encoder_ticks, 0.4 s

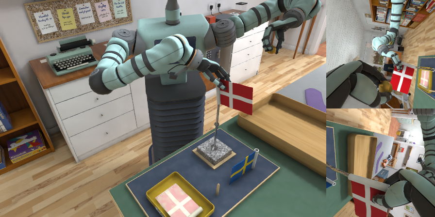R joints 83 33 -45 103 -117 66 97, 486 105 332, 66 45 -60, -60 80 -7, 0, tips 13 35 105, 17 46 105, 3 44 105. L joints 83 120 -61 121 -26 47 77, 423 278 418, 60 -29 -74, -4 92 -39, 17, tips 13 -24 104, 20 -55 105, 5 -52 105. Torso joints 228. Base. Camera 1079 -129 689, -82 4 -57, 10 99 -6
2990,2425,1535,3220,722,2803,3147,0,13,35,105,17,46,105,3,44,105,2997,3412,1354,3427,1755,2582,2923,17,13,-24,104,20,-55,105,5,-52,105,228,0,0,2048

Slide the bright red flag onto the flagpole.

2999,2396,1501,3144,760,2838,3119,0,14,49,99,17,37,101,4,40,103,2997,3412,1355,3427,1754,2582,2925,2,13,-38,100,19,-47,103,5,-45,102,228,0,0,2048
